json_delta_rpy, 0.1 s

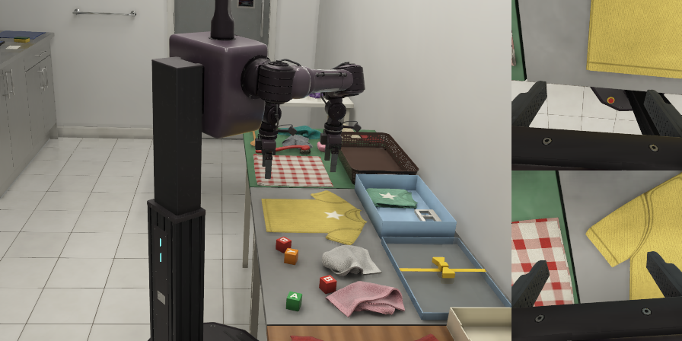R 557 -27 926, 0 1 -100, -60 -80 0, 110. L 313 58 927, 0 -1 -100, -60 -80 1, 110. Base. Camera -1034 -1416 1705, 61 70 -37, 76 -65 4

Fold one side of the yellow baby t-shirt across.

{"right": {"position": {"x": 0.0, "y": 0.0, "z": -0.9}}, "left": {"position": {"x": 0.3, "y": -0.3, "z": -0.8}, "rotation": {"roll": 0.2, "pitch": 0.0, "yaw": 0.0}}}
